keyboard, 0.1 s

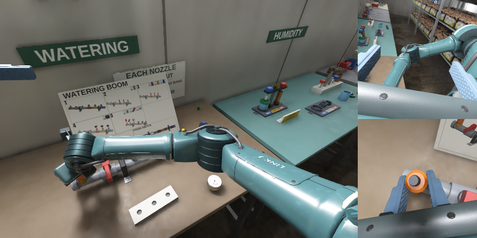R -318 453 325, -48 82 30, 52 -1 85, 30. L -229 99 194, 98 7 20, 20 0 -98, 110. Base. Camera 549, 0 60 80, 100 0 0

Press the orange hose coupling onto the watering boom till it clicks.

R> x30
